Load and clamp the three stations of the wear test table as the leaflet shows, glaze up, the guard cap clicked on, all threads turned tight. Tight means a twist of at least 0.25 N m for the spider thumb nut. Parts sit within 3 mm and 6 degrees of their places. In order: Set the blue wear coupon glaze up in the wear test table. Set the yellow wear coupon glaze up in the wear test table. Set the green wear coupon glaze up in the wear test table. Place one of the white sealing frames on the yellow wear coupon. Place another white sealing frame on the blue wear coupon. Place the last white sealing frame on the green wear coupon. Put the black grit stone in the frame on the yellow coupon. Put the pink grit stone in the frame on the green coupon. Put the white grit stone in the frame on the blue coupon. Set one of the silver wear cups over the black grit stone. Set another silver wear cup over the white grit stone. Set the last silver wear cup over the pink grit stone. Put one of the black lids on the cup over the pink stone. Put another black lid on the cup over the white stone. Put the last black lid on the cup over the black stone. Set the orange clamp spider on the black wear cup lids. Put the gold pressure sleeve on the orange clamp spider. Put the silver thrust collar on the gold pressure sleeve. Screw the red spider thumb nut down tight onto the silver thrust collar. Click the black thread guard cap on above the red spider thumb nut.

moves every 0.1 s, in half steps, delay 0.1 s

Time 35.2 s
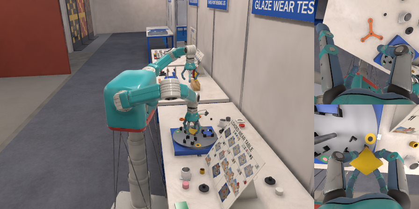C523 R543691594500600500443500418050t500467622i532500622m500531622r468500622e512604538 L553643706500600500599500487065t500539619i593500611m500461619r406500611e523610769

R489544522500484500500m502480493
R495522509m502480493
Rm502480493
Rm502480493
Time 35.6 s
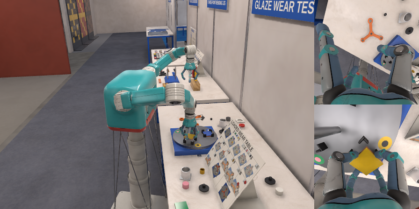C523 R541702599500600500454500411050t500467622i532500622m500531622r468500622e517610543 L553643706500600500599500487065t500539619i593500611m500461619r406500611e523610769

Rm503480493
R499496502m503480493
R502500507m503480493
R506502513500498500500m503480493
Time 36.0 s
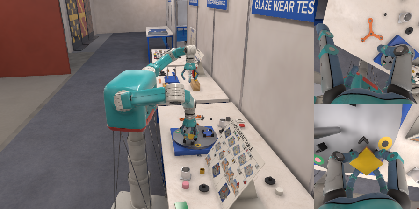C523 R541702599500600500454500411050t500467622i532500622m500531622r468500622e517610543 L553643706500600500599500487065t500539619i593500611m500461619r406500611e523610769

R505504510m503480493
R502504507m503480493
R499506504m503480493
R499508502m503480493
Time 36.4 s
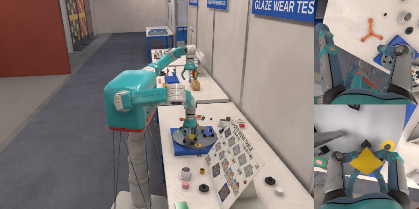C523 R543703601500600500455500411050t500467622i532500622m500531622r468500622e518612545 L553643706500600500599500487065t500539619i593500611m500461619r406500611e523610769

R500508500m503480493
R498508499m503480493
R498510499m503480493
R497512501m503480493r521500492 Lr497500497
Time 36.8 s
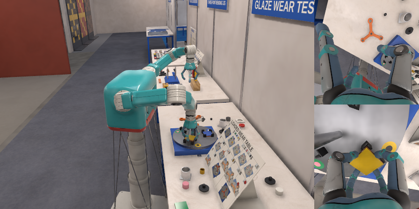C523 R543706602500600500455500411050t500467622i532500622m500531622r468500622e519613545 L553643706500600500599500487065t500539619i593500611m500461619r406500611e523610769

R499514502m503480493
R500514500m503480493
R498510499m503480493
R498506499m503480493
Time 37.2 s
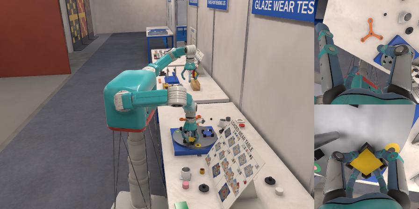C523 R543709602500600500455500411050t500468622i532500622m500531622r468500622e519616546 L553643706500600500599500487065t500539619i593500611m500461619r406500611e523610769

R498502499m503480493
Rt500514495m503480493
Rm503480493
Rm503480493
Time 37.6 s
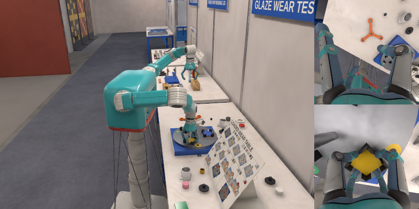C523 R543710602500600500455500411050t500468622i532500622m500531622r468500622e520617546 L553643706500600500599500487065t500539619i593500611m500461619r406500611e523610769

R497498501t500511497i485500496m502485495r516500495
Rt500504499i495500499m501495499r506500499
Rt500499500i501500500m500501500r499500500
Rt500498500i502500500m500502500r498500500
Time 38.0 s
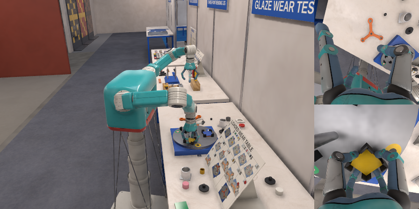C523 R543710602500600500455500411051t500467622i532500622m500532622r468500622e520617546 L553643706500600500599500487065t500539619i593500611m500461619r406500611e523610769

R500498500t500497500i503500500m500503500r497500500 Li503500497
Rt500496500i504500500m500504500r496500500
Rt500496500i505500500m500505500r494500500
Rt500497501r494500501
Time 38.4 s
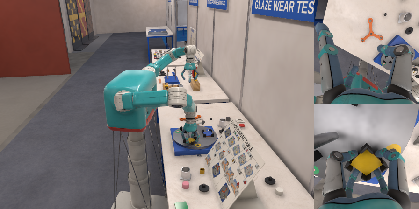C523 R543710602500600500455500411058t500464622i535500622m500535622r465500622e520617546 L553643706500600500599500487065t500539619i593500611m500461619r406500611e523610769

Rt500498501i504500501m500503501r494500501
Rr495500501
R498494499i501500501
R498472499m500501500e494478498
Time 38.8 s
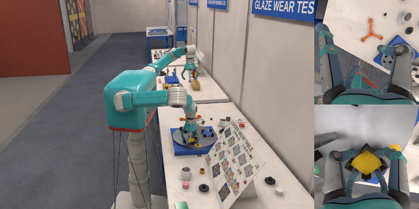C523 R543710602500600500455500411065t500460623i540500623m500539623r460500623e520617546 L553643706500600500599500487065t500539619i593500611m500461619r406500611e523610769

R498450493500502500500r501500500e487462489
R492446460500510500500
R482456425500518500500r502500500
R479472409500520500500
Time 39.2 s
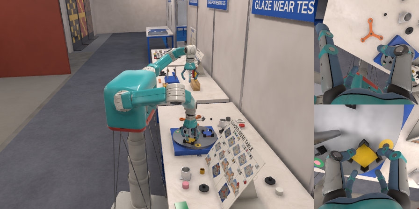C523 R542702598500600500452500412066t500460623i540500623m500540623r458500623e516610542 L553643706500600500599500487065t500539619i593500611m500461619r406500611e523610769

R482484412500520500500r501500500
R487492431500516500500
R489494450500510500500
R493494475
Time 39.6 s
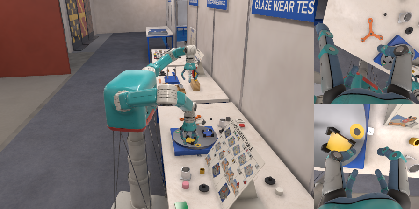C523 R539698580500600500440501420066t500460623i540500623m500540623r459500623e506607527 L553643706500600500599500487065t500539619i593500611m500461619r406500611e523610769

R496496492
hold
hold
Rt500499500 Lr497500497
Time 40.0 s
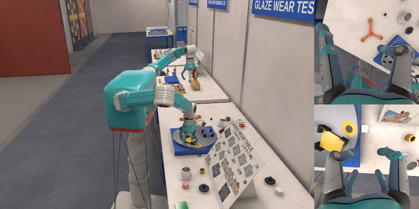C523 R538698576500600500438501421066t500460623i540500623m500540623r459500623e503607525 L553643706500600500599500487065t500539619i593500611m500461619r406500610e523610769

Rt500495501i508500501m500505501r492500501
Rt500484503i522500501m500515503r477500500
Rt500475501i542500493m500526501r455500492
Rt500477499i545500486m500527498r455500486
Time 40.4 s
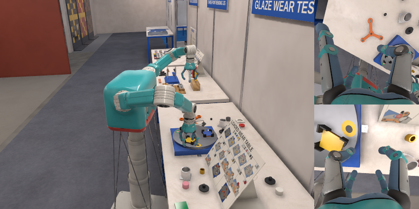C523 R538698576500600500438500421078t500454625i548500625m500546625r451500625e503607525 L553643706500600500599500487065t500539619i593500611m500461619r406500610e523610769

Rt500483497i534500485r474500490
Rt500491498m500509498r489500493
Ri508500494r492500494
hold
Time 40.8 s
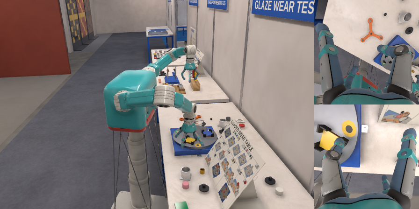C523 R538698576500600500438500421126t500429623i594500611m500571623r410500614e503607525 L553643706500600500599500487065t500539619i593500611m500461619r406500610e523610769

R497498495t500504500m500495500
R494500473500504500500t500513500m500488500e485496487
R487502443500510500500m500488500e466496468
R481504414500514500500t500510500m500489500e447500449
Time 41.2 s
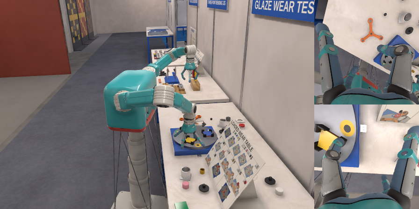C523 R537698574500600500438500422120t500433624i596500609m500567624r404500609e502606524 L553643706500600500599500487065t500539619i593500611m500461619r406500610e523610769

R477508394500520500500t500506500m500489500e433506441
R475510383500524500500t500505500m500489500e424508442
R474512378500526500500t500505500m500489500e420510447
R476512379500528500500t500506499m500489498e426508457
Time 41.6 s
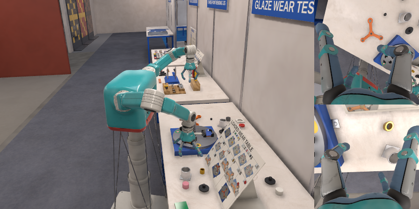C523 R533700552500600501427501432095t500444623i596500608m500553623r404500609e488607512 L553643706500600500599500487065t500539619i593500611m500461619r406500610e523610769

R474512378498530499500t500507500m500495500e431512465
R473514380498532499500t500508500m500495498
R473516380500532500500t500508499m500496498
R476516379500530500500t500506498m500497499
